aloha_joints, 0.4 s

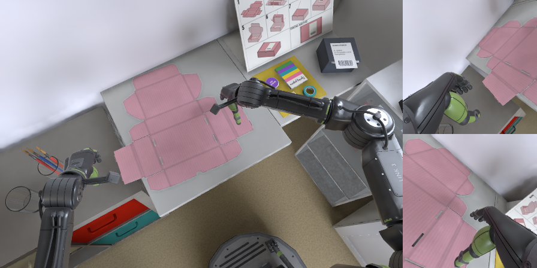R joints 82 29 -88 71 60 -69 53, 633 -177 52, -15 -2 -99, 98 -11 -14, 96, tips 15 -12 123, 21 106 124, 4 106 125, -13 107 122, -28 104 102. L joints 88 51 -86 79 78 -57 15, 622 296 131, 0 3 -100, -96 27 1, 53, tips 15 -13 124, 21 -81 125, 4 -82 125, -12 -83 122, -27 -85 109. Torso joints 386. Base. Camera 286 116 903, 34 -17 -92, -49 -87 -2
[1.544, 0.886, -1.509, 1.380, 1.364, -0.996, 0.259, 0.55, 0.015, -0.013, 0.124, 0.021, -0.081, 0.125, 0.004, -0.082, 0.125, -0.012, -0.083, 0.122, -0.027, -0.085, 0.109, 1.437, 0.513, -1.543, 1.244, 1.052, -1.200, 0.919, 1.00, 0.015, -0.012, 0.123, 0.021, 0.106, 0.124, 0.004, 0.106, 0.125, -0.013, 0.107, 0.122, -0.028, 0.104, 0.102, 0.386, 0.000, 0.000, 0.000]

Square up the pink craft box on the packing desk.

[1.417, 0.605, -1.510, 0.943, 1.440, -0.831, -0.019, 0.58, 0.015, -0.011, 0.124, 0.021, -0.082, 0.125, 0.004, -0.082, 0.125, -0.012, -0.083, 0.122, -0.027, -0.086, 0.110, 1.435, 0.514, -1.543, 1.245, 1.051, -1.198, 0.921, 1.00, 0.015, -0.012, 0.123, 0.021, 0.106, 0.124, 0.004, 0.106, 0.125, -0.013, 0.107, 0.122, -0.028, 0.104, 0.102, 0.387, 0.000, 0.000, 0.000]
